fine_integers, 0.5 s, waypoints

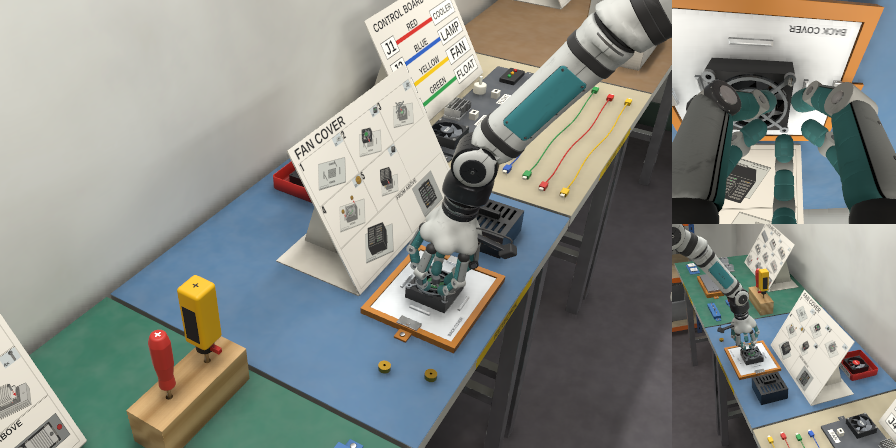R 498 353 74, 13 12 -98, 46 87 17, 32, tips 0 -25 147, 23 -8 147, 14 20 146, -14 19 146, -23 -8 146. Base. Camera -206 1064 922, 66 -46 -59, -58 -81 -1
49817,35258,7392,7390,29429,2320,3243,0,-2454,14673,2319,-782,14675,1443,1959,14613,-1382,1934,14602,-2272,-762,14610,0,0,0

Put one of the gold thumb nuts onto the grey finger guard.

41606,42907,6094,-4581,28773,2479,3239,0,-2419,14595,2313,-770,14680,1458,1961,14610,-1463,1933,14597,-2312,-799,14608,16,14,-1
